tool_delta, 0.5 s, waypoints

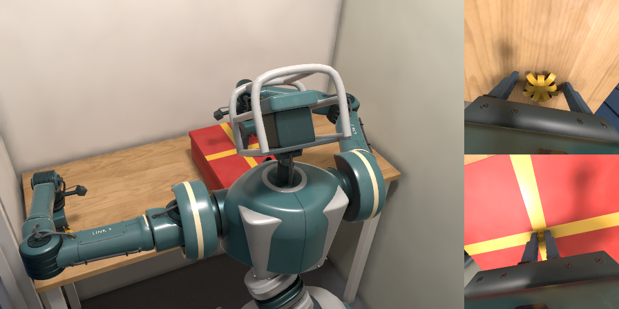R 51 898 1202, -1 100 0, -40 -1 92, 15. L -486 1020 914, 0 100 0, 41 0 -91, 89. Base. Camera 1033, 1 61 79, 100 -2 0

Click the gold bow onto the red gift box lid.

R500501500499500499523 L501499500500500500491
